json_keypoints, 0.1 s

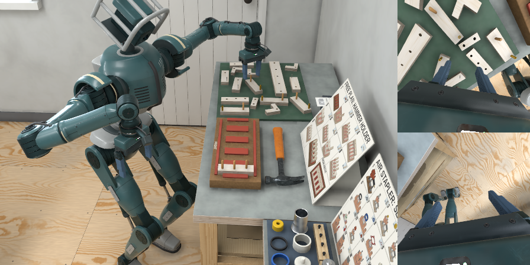R 344 -338 1042, 0 0 -100, 0 -100 0, 110. L 304 458 1005, 1 0 -100, -43 -91 -1, 58. Base. Camera 1162 -1087 1899, -50 66 -56, 81 59 -3
{"right": {"points": [343.7, -338.4, 1162.3, 343.7, -273.2, 1042.4, 343.6, -403.2, 1042.2]}, "left": {"points": [303.0, 457.3, 1125.4, 287.6, 422.7, 1005.1, 320.6, 493.0, 1005.7]}, "base": [0.0, 0.0, 0.000]}

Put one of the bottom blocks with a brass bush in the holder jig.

{"right": {"points": [343.7, -338.4, 1162.1, 343.7, -273.4, 1042.1, 343.7, -403.4, 1042.1]}, "left": {"points": [280.3, 508.0, 1119.4, 260.8, 476.1, 998.9, 301.1, 542.6, 999.9]}}
